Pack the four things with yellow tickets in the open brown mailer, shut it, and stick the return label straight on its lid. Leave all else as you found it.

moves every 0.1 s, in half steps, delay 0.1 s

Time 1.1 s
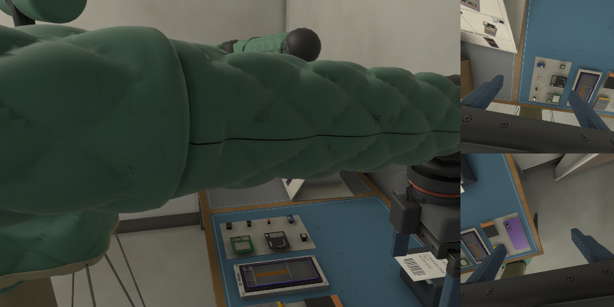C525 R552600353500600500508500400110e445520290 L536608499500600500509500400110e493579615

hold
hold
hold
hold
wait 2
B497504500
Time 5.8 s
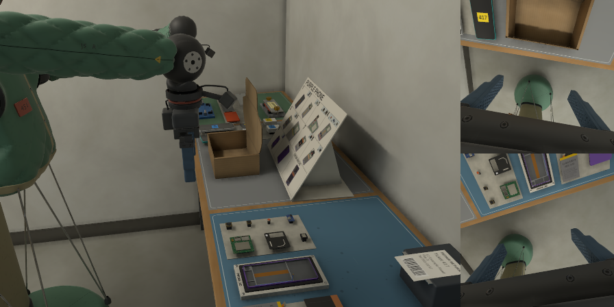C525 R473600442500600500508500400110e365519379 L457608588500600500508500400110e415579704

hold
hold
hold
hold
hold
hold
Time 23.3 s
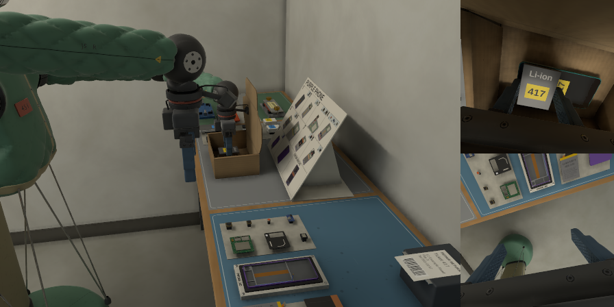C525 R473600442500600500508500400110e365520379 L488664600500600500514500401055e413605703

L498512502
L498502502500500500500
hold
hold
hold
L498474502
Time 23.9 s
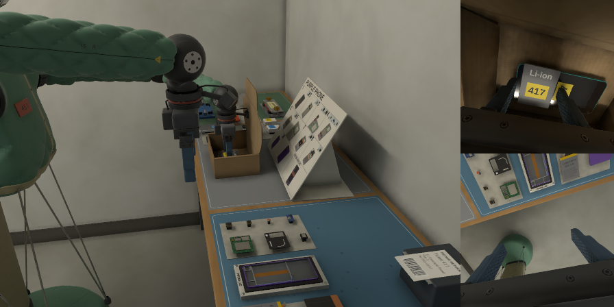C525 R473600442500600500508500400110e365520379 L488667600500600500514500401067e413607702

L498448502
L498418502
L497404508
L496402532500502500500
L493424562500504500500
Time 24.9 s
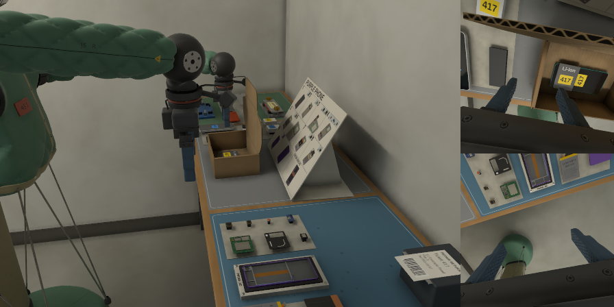C525 R473600443500600500508500400110e365519379 L486643623500600500511500401067e401594717

L493500617500506500500
L500504614500506500500
L515510608500506500500
L550520574500506500500
L581526535502506500500e553506465
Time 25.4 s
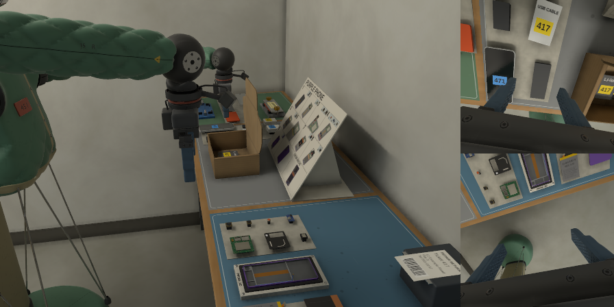C525 R473600442500600500508500400110e365520379 L487644652500600499506499400070e385593728

L598528497502506500500
L595524478
L574516475500502498500
L548510482500502498500
L524502490
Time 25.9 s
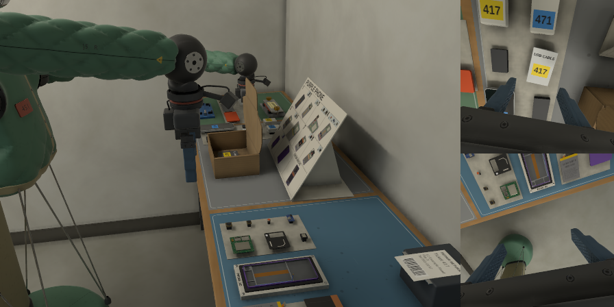C525 R473600442500600500508500400110e365520379 L509651654499600500502500400070e399596718

hold
hold
hold
hold
hold
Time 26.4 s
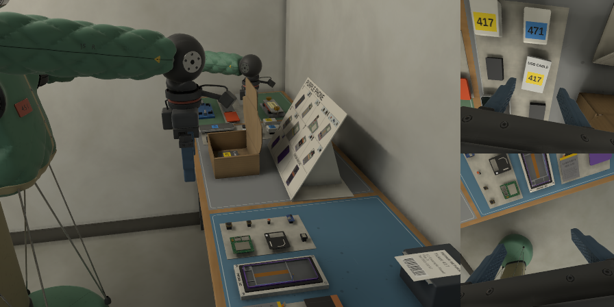C525 R473600442500600500508500400110e364520379 L512652653500600500501500400070e401596716

L498516502
L497534504
L497552504
L499554504
L499548504
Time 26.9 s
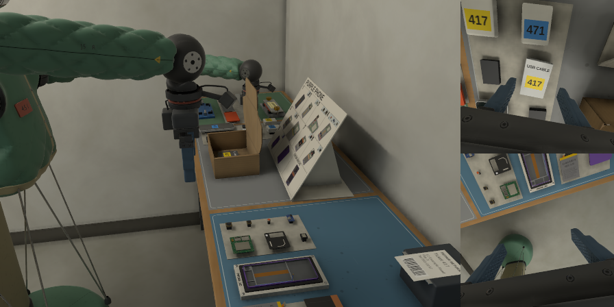C525 R473600442500600500508500400110e365520379 L512658653500600500501500400070e401599716

L497536504
L498518502
L498504502
hold
L498498502500500500475
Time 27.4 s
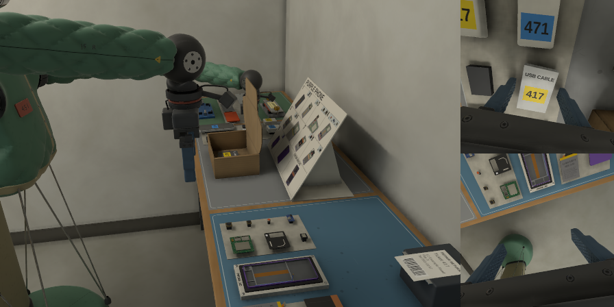C525 R473600442500600500508500400110e364520379 L512667653500600500501500400070e401602715

hold
hold
hold
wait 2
L498474502
L493452503
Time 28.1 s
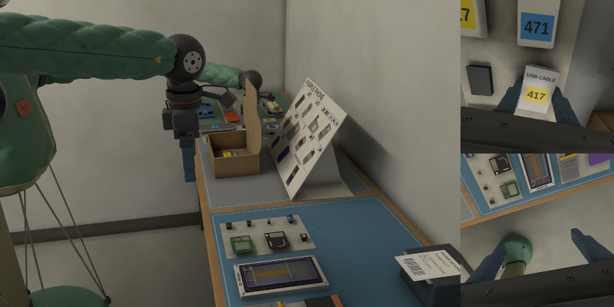C525 R473600442500600500508500400110e365520379 L512667653500600500501500400049e401602715

L477428506
L453422512
L427428521500498500500
L408448524500496500500
L401460507500494500500
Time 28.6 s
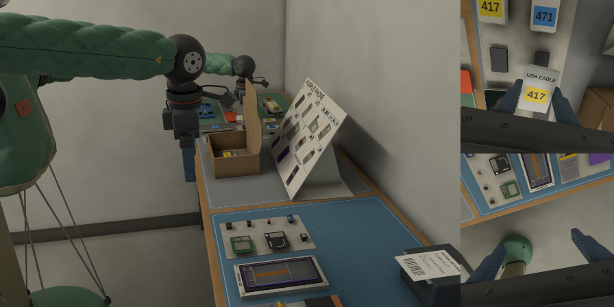C525 R473600442500600500508500400110e364520379 L504651656501600500502500400049e395596721

L408466479500494502500e463486526
L440476438500496502500e505494497
L472488406500496502500e541500473
L496496387500496502500
L505496383500496500500
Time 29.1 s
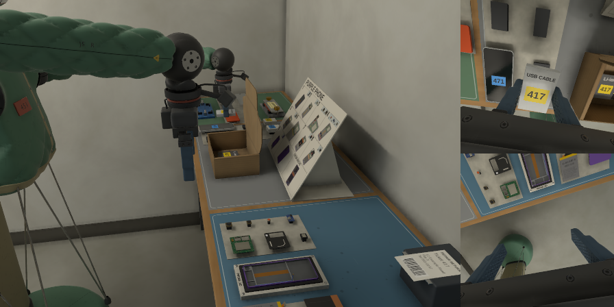C525 R472600442500600500508500400110e365519379 L486644646500600500506500400049e388593726

L508496388498496500500
L506498389498496500500
L505496391
L508496390500496500500
L508498390500496500500
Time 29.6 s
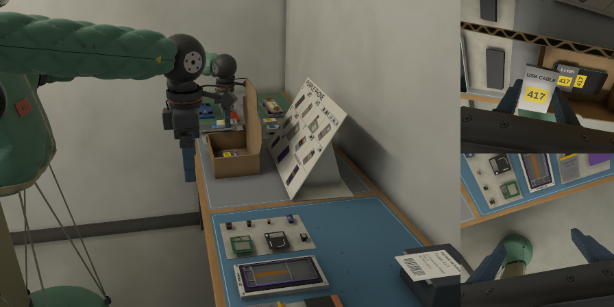C525 R473600442500600500508500400110e365520379 L488644617500600500510500400049e405595712

L508498390500496500500
L507498394498496498500
L505496403
L504498423498498500500
L501496447
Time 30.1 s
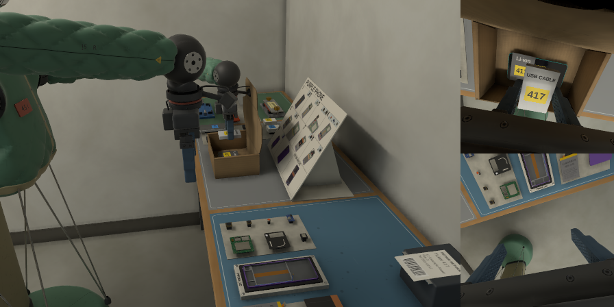C525 R473600442500600500508500400110e365520379 L490644589500600500513500401049e421597695

L501498474
hold
hold
L497496504
hold
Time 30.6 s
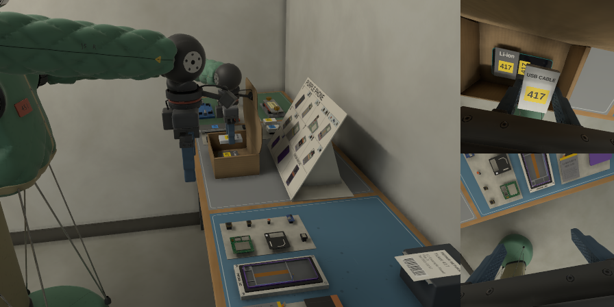C525 R473600442500600500508500400110e365520379 L491644581500600500514500401049e425598689

hold
L498518502e506506489
L498542502
L500568502500498500500
L501578504
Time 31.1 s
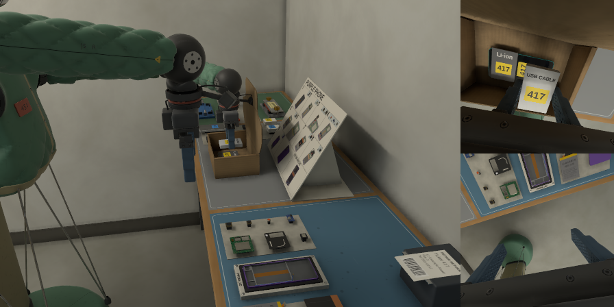C525 R473600442500600500508500400110e365519379 L491650581500600500514500401049e425599689

L499574504
L498554502
L498536500
L498524500500500498512
L498512502
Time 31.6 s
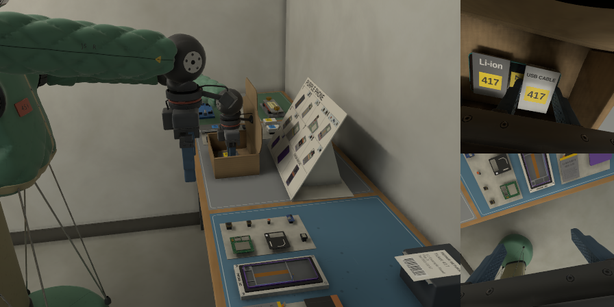C525 R473600442500600500508500400110e365519379 L491665581500600500514500401049e424607689

hold
hold
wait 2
L498474502
L498450502
L500420502
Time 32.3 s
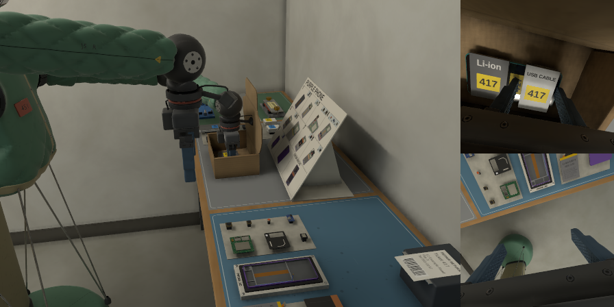C525 R473600442500600500508500400110e365519379 L491665581500600500515500401061e423607689

L497402506
L495404530
L491420559
L488456589
L485480607
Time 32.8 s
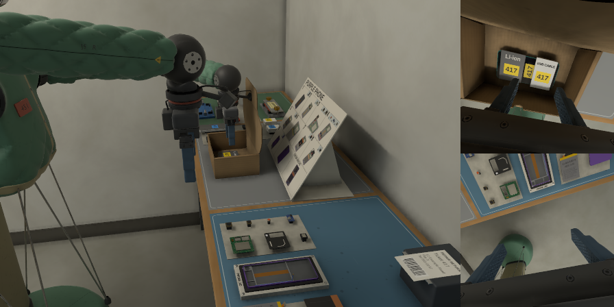C525 R473600442500600500508500400110e365519379 L491645587501600500515500401061e422597694

L486500613500502502500
L486502613
L486502613
L486500615
L485500617
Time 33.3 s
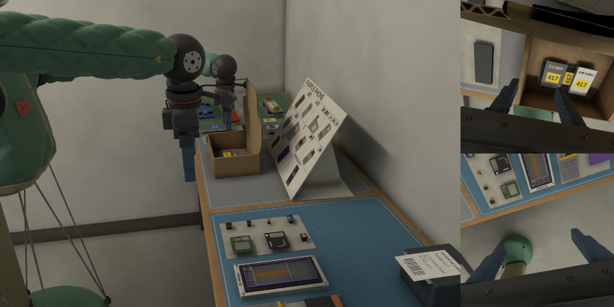C525 R473600442500600500508500400110e365520379 L487643615500600500513500401061e406595712

L484500613500500500503e438490552
L486502613
L490500612
L511504610500502500500
L535508598
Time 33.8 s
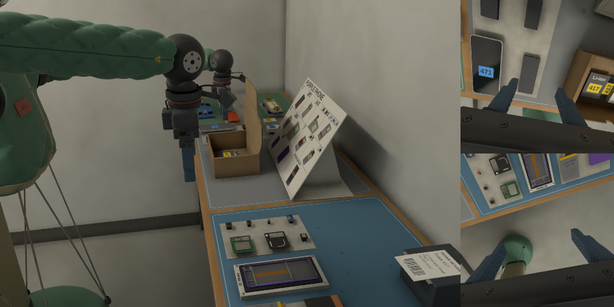C525 R473600442500600500508500400110e365520379 L484644644500600500513500401064e388593726

L566512575
L590514553
L603514539
L605512539
L602510543
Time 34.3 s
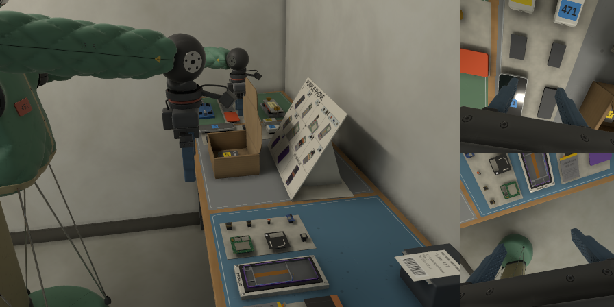C525 R473600442500600500508500400110e365520379 L502647663499600499512499401064e391594724

L599508548502502498500e569500443
L592506553e567496443
L584502552
L566502540
L546502527
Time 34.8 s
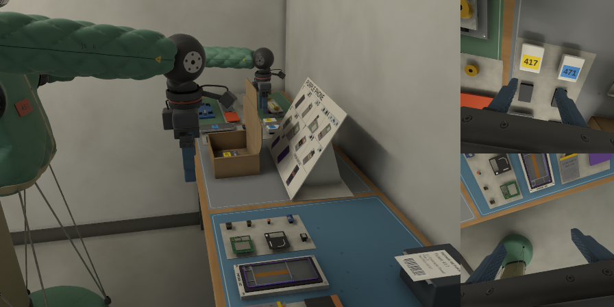C525 R473600443500600500508500400110e365520379 L527650675499600500512500401064e405594713

L522500514
hold
hold
L498496500
L498500500
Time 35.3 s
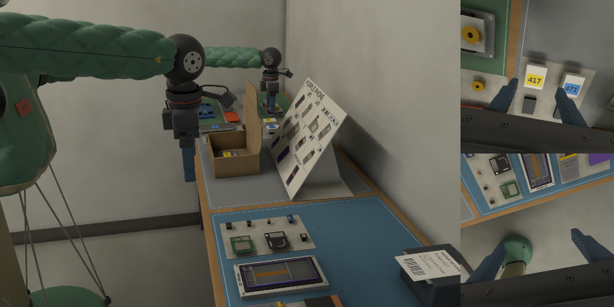C525 R473600442500600500508500400110e364520379 L533651679500600500512500401064e409594709

L498516502
L495536503500498500500
L495552503500496500500
L495558503
L495552503
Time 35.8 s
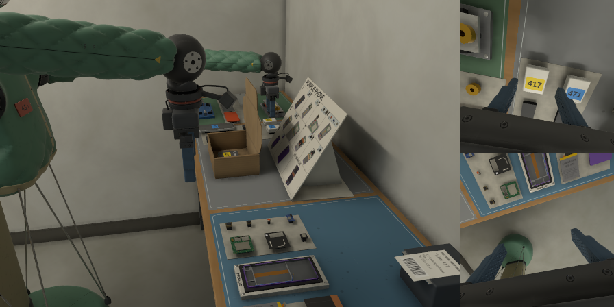C525 R473600442500600500508500400110e364520379 L533657679500600500513500401064e409596708

L495540503500498500500
L496520501
hold
L498496502
L498498502498500498474
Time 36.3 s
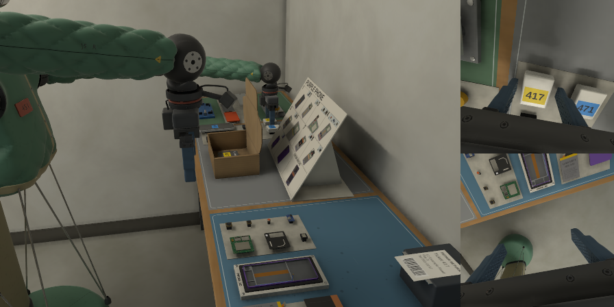C525 R473600442500600500508500400110e364520379 L533666680500600500514500401064e409600708

hold
L498498502500500500500
hold
hold
hold
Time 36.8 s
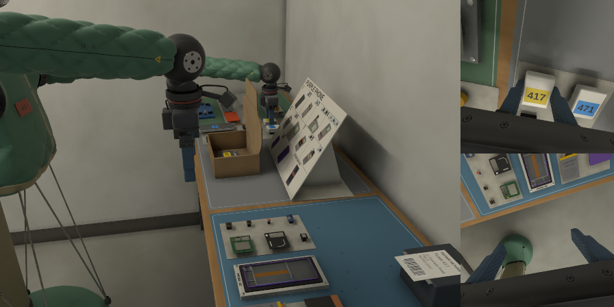C525 R473600442500600500508500400110e364520379 L533666680500600500514500401043e409600708

L498496502500500500494
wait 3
L498474500
L494450497
L474430485
L451428469
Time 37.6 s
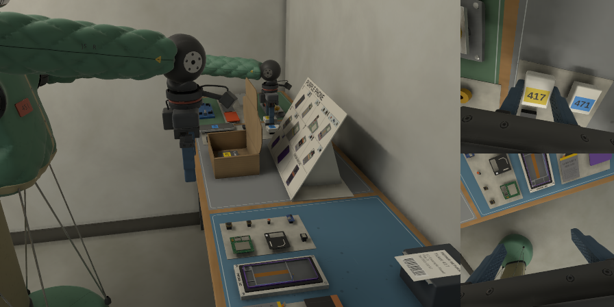C525 R473600442500600500508500400110e364520379 L533662679500600500514500401043e409598709

L425444454
L409460441
L397474441
L396478447
L390480454
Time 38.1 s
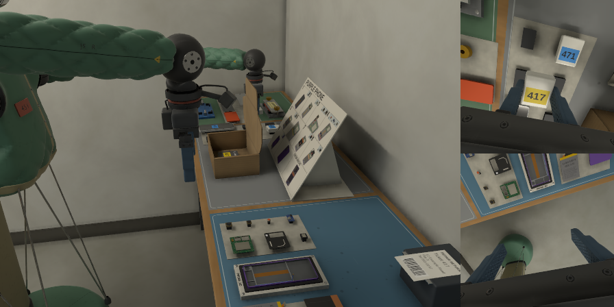C525 R473600442500600500508500400110e364520379 L514649667501600501514501401043e398594719

L387480460
L393480452
L407484439e479494515
L438490414
L472494395
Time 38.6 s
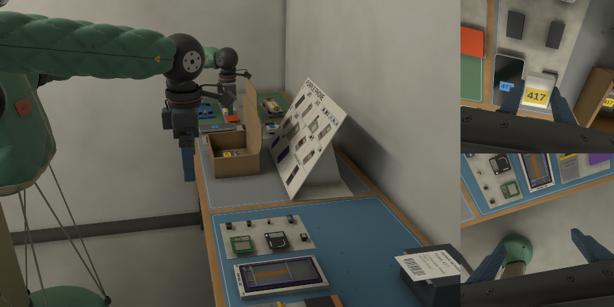C525 R472600443500600500508500400110e365520379 L488645654501600500514500401043e385593728

L495496381
L507498381
L509496382
L509496384
L508496388
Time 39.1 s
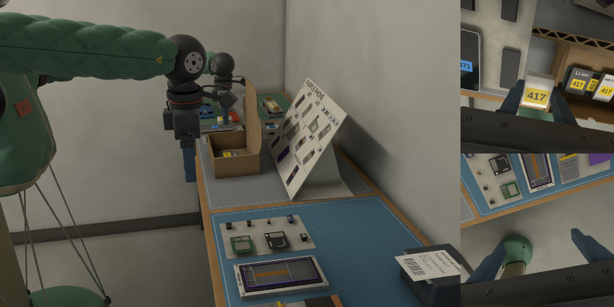C525 R473600442500600500508500400110e365520379 L486644626500600500514500401043e399595718

L509498396
L507496416e555504443
L506496444
L503496474
L497500493
